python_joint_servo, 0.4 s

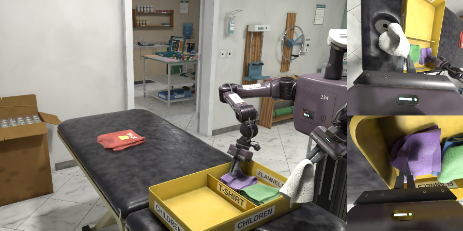R joints 80 42 -91 113 -73 -31 155, 495 -116 893, 41 6 -91, -3 100 5, 8. L joints 134 74 -115 116 -67 21 -34, 491 247 1103, 34 -40 -85, 4 -90 44, 7. Torso joints 721. Base. Camera 1370 848 1576, -48 -82 -31, -87 50 2
right.servo_j([1.396, 0.735, -1.583, 1.974, -1.279, -0.545, 2.704])
right.gripper.move(0.008)
left.servo_j([2.339, 1.294, -2.012, 2.028, -1.176, 0.361, -0.599])
left.gripper.move(0.007)
torso.move(0.721)
base.move(0.000, 0.000, 0.000)

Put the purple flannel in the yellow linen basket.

right.servo_j([1.395, 0.716, -1.594, 1.963, -1.294, -0.562, 2.710])
right.gripper.move(0.005)
left.servo_j([2.339, 1.294, -2.012, 2.028, -1.176, 0.361, -0.598])
left.gripper.move(0.005)
